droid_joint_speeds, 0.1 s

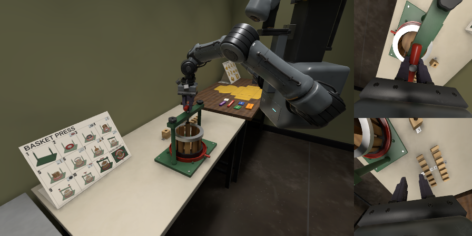R joints 133 47 -130 108 -75 24 -77, 471 -310 251, 0 1 -100, 65 -76 0, 32. L joints 128 -5 -116 81 -68 42 70, 482 -56 301, 0 0 -100, 97 -25 0, 22. Torso joints 346. Base. Camera 465 823 664, 8 -90 -44, -100 -8 -2

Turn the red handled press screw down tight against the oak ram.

[0.00, 0.00, 0.00, 0.00, 0.00, 0.00, 0.00, 0.66, 0.00, 0.00, 0.00, 0.00, 0.00, 0.00, 0.00, 0.79, 0.000, 0.000, 0.000, 0.00]
